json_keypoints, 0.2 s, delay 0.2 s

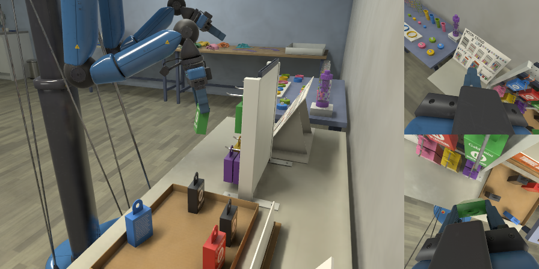R 373 -236 1022, 20 -9 -97, 5 -99 11, 60. L 511 194 1196, 84 -4 -54, 0 -100 8, 0. Base. Camera 258 -1136 1301, 12 92 -38, 99 -13 0
{"right": {"points": [349.0, -224.4, 1138.9, 371.4, -196.0, 1017.7, 375.3, -275.5, 1026.2]}, "left": {"points": [410.1, 199.3, 1260.9, 510.8, 184.2, 1196.7, 510.8, 204.2, 1195.1]}, "base": [0.0, 0.0, 0.000]}

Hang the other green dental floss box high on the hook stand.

{"right": {"points": [363.0, -205.1, 1163.0, 413.3, -190.9, 1048.8, 384.3, -259.2, 1051.7]}, "left": {"points": [410.0, 199.5, 1260.9, 510.7, 184.2, 1196.7, 510.8, 204.5, 1195.1]}, "base": [-0.1, 0.0, 0.000]}
